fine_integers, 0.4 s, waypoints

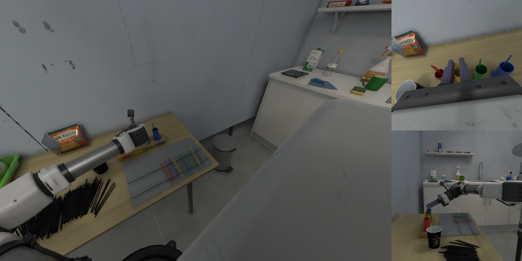R 829 -138 152, 89 -5 -45, -6 -100 -1, 13. Base. Camera 234 -56 570, 58 -50 -64, -66 -75 0
82938,-13751,15221,26596,-857,16325,1302,0,0,0

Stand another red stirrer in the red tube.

79967,-14107,15559,28559,-933,12733,1302,-14,7,0
